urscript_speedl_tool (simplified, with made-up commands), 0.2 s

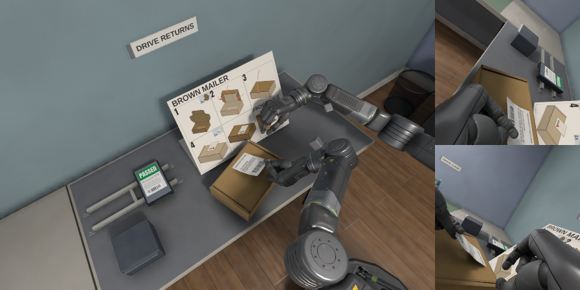R 111 698 528, -53 76 -39, -72 -64 -28, 5, tips 15 32 124, 15 61 125, 6 43 74, -10 40 66, -22 39 60. L 94 701 398, -66 41 63, 51 -37 78, 0, tips 7 -50 121, 19 -36 120, 6 -44 74, -10 -40 66, -21 -39 59. Base. Camera 1644, -7 82 56, 100 8 0

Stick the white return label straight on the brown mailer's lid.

right: speedl(in_tool([0.000, 0.000, 0.000, 0.00, 0.00, 0.00]), a=5)
right: rq_move(241)
right: set_thumb([0.000, 0.000, 0.000])
right: set_index([0.000, 0.000, 0.000])
right: set_middle([0.000, 0.000, 0.000])
right: set_ring([0.000, 0.000, 0.000])
right: set_little([0.000, 0.000, 0.000])
left: speedl(in_tool([-0.057, -0.022, 0.004, 0.01, -0.06, -0.02]), a=5)
left: rq_move(255)
left: set_thumb([0.000, 0.000, 0.000])
left: set_index([0.000, 0.000, 0.000])
left: set_middle([0.000, 0.000, 0.000])
left: set_ring([0.000, 0.000, 0.000])
left: set_little([0.000, 0.000, 0.000])
set_base([0.000, 0.000, 0.00])
